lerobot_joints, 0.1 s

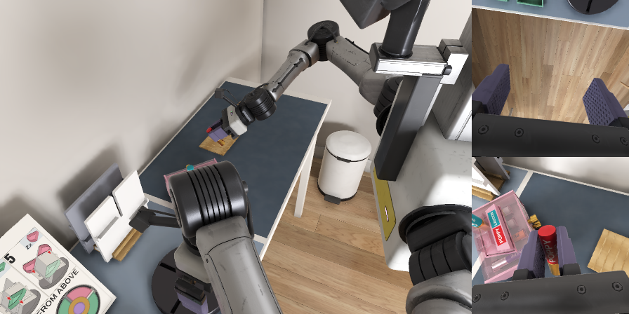R joints 93 66 -111 126 23 -45 -103, 534 -268 158, 80 22 -56, 26 -96 0, 18. L joints 122 63 -94 119 -66 103 40, 401 299 364, 2 0 -100, -32 -95 0, 94. Torso joints 367. Base. Camera 322 538 834, 13 -72 -68, -99 -16 -1
{"right_j1.pos": 93.5, "right_j2.pos": 66.2, "right_j3.pos": -111.0, "right_j4.pos": 126.4, "right_j5.pos": 23.2, "right_j6.pos": -45.3, "right_j7.pos": -102.7, "right_grip.pos": 19, "left_j1.pos": 121.6, "left_j2.pos": 62.6, "left_j3.pos": -94.1, "left_j4.pos": 118.9, "left_j5.pos": -66.2, "left_j6.pos": 103.1, "left_j7.pos": 40.1, "left_grip.pos": 100, "t1.pos": 367.2, "forward.pos": 0.0, "left.pos": 0.0, "turn_left.pos": 0.0}

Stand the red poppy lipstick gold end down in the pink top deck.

{"right_j1.pos": 87.8, "right_j2.pos": 65.9, "right_j3.pos": -107.3, "right_j4.pos": 128.3, "right_j5.pos": 9.0, "right_j6.pos": -42.5, "right_j7.pos": -96.2, "right_grip.pos": 13, "left_j1.pos": 121.6, "left_j2.pos": 62.6, "left_j3.pos": -94.1, "left_j4.pos": 118.9, "left_j5.pos": -66.2, "left_j6.pos": 103.1, "left_j7.pos": 40.1, "left_grip.pos": 100, "t1.pos": 367.2, "forward.pos": 0.1, "left.pos": 0.0, "turn_left.pos": 0.0}
